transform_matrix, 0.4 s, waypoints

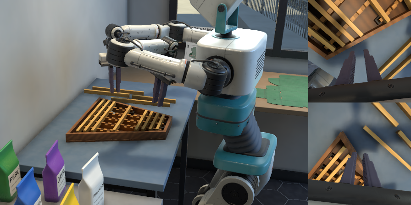R 551 -37 934, 0 0 -100, -72 -69 0, 16. L 337 -15 924, 18 -9 -98, 89 -42 20, 22. Base. Camera -285 1523 1617, 35 -85 -39, -92 -39 2
right matrix: 0.689 -0.725 0.002 0.551 -0.725 -0.689 0.003 -0.037 -0.001 -0.004 -1.000 0.934; gripper: 0.016
left matrix: 0.425 0.887 0.179 0.337 0.905 -0.417 -0.085 -0.015 -0.001 0.198 -0.980 0.924; gripper: 0.022
base: 0.000 0.000 0.000

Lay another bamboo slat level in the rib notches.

right matrix: 0.972 -0.235 0.002 0.574 -0.235 -0.972 -0.001 -0.121 0.002 0.001 -1.000 0.933
left matrix: 0.812 0.552 0.190 0.366 0.583 -0.768 -0.265 -0.090 0.000 0.326 -0.945 0.925
